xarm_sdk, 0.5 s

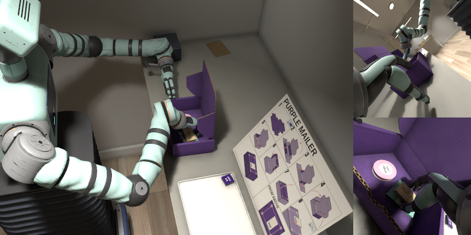R 521 10 880, 0 0 -100, 98 17 0, 48, tips 12 9 105, 17 70 106, 3 70 105. L 482 209 902, 3 -56 -83, -3 83 -56, 81, tips 13 10 103, 17 -85 105, 3 -90 105. Base. Camera 305 -824 1956, 13 65 -75, 98 -20 0
right.set_servo_cartesian([521.0, 10.2, 879.6, -180.0, -0.1, 100.0])
right.set_gripper_position(501)
right.move_thumb(12.4, 9.5, 104.6)
right.move_index(17.5, 69.6, 105.6)
right.move_middle(3.1, 69.5, 105.3)
left.set_servo_cartesian([482.4, 209.5, 901.8, -145.8, 0.2, -177.6])
left.set_gripper_position(850)
left.move_thumb(13.0, 10.3, 103.3)
left.move_index(17.5, -85.0, 105.3)
left.move_middle(3.2, -89.7, 105.0)
base.move(0.0, 0.0, 0.0)

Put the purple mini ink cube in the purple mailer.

right.set_servo_cartesian([502.9, 2.5, 940.4, -180.0, -0.1, 104.0])
right.set_gripper_position(504)
right.move_thumb(12.6, 9.2, 104.6)
right.move_index(17.4, 69.8, 105.6)
right.move_middle(3.1, 69.8, 105.3)
left.set_servo_cartesian([482.1, 209.8, 896.4, -147.1, 0.1, -177.6])
left.set_gripper_position(739)
left.move_thumb(12.7, 9.6, 103.2)
left.move_index(18.1, -74.2, 106.8)
left.move_middle(3.3, -85.1, 105.7)
base.move(0.1, -0.1, 0.0)
